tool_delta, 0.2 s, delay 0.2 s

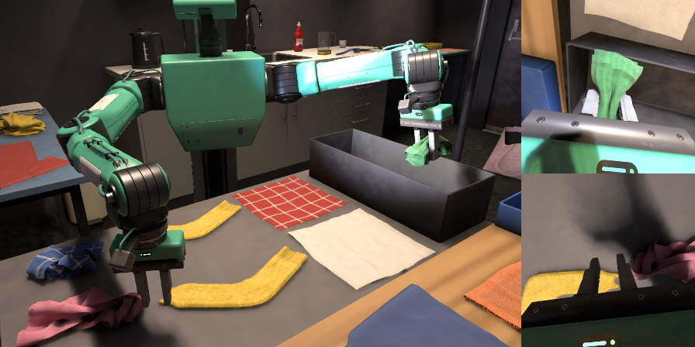R -188 459 527, 0 100 0, -100 0 -10, 26. L 402 337 884, 18 98 -6, -53 15 83, 23. Base. Camera 534, -1 40 92, 100 2 0

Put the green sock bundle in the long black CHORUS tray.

R500500500 L452493535503497500499 B500500500
